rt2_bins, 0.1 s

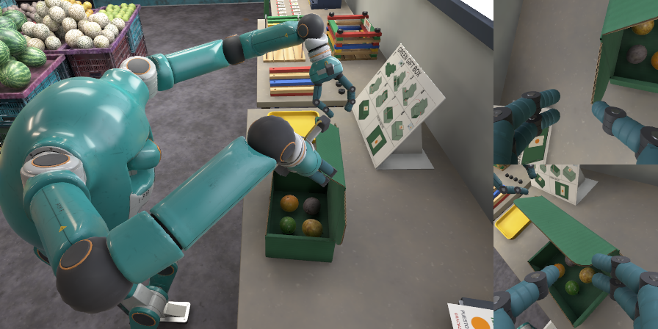R 583 -116 314, 33 64 -69, 74 -64 -23, 34, tips 0 -26 145, 12 25 146, -12 25 147. L 663 206 258, 39 -37 -84, -92 -19 -34, 33, tips 0 26 145, 12 -24 146, -12 -24 146. Base. Camera 535 -711 790, -12 77 -63, 99 12 -4

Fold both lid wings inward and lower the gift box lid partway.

0 130 120 126 118 122 137 187 128 128 128 128 128 128 128 128 128 128 128 128 128 128 128 189 128 128 128 128 128 128 128 128 128 128 128 128
